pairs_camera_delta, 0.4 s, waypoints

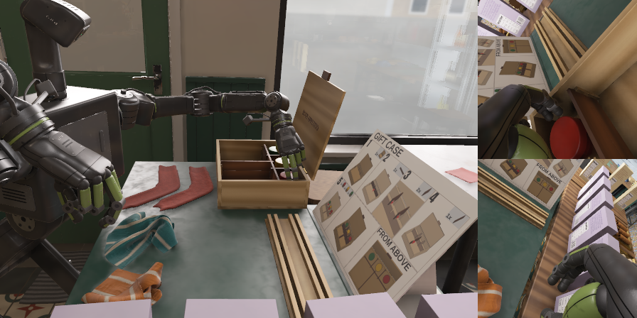R -224 86 544, -4 92 39, 100 6 -3, 28, tips 15 25 124, 24 69 125, 6 69 125, -10 40 66, -22 39 59. L 156 42 1109, 22 89 40, -8 -39 92, 65, tips 15 -8 125, 24 -86 126, 6 -89 125, -10 -40 66, -21 -39 59. Base. Camera 1347, 4 -92 -38

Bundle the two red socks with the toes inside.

R: position x=+0 y=+0 z=+0 rotation rx=+0.1 ry=+0.0 rz=+0.0 grip=-1 thumb thumb_x=+0 thumb_y=+0 thumb_z=+0 index index_x=+0 index_y=+0 index_z=+0 middle middle_x=+0 middle_y=+0 middle_z=+0 ring ring_x=+0 ring_y=+0 ring_z=+0 little little_x=+0 little_y=+0 little_z=-1 | L: position x=-21 y=-49 z=-13 rotation rx=+0.0 ry=+0.1 rz=+0.1 grip=-1 thumb thumb_x=+0 thumb_y=+0 thumb_z=+0 index index_x=+0 index_y=+0 index_z=+0 middle middle_x=+0 middle_y=+3 middle_z=+0 ring ring_x=+0 ring_y=+0 ring_z=+0 little little_x=+0 little_y=+0 little_z=-1 | base forward=+0 left=+0 turn_left=+0.0
